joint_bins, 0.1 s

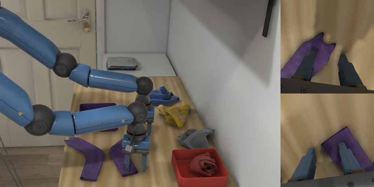R joints -12 34 59 -1 -93 -68, 623 -103 800, 1 -1 -100, -98 18 -1, 48. L joints -10 46 38 0 -84 -91, 670 116 801, 0 0 -100, 98 -18 0, 47. Torso joints 657. Base. Camera 501 -1135 1590, 11 90 -43, 99 -11 3

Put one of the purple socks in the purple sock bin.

128 128 127 128 129 128 130 128 129 125 128 130 128 129 128 128 128 128
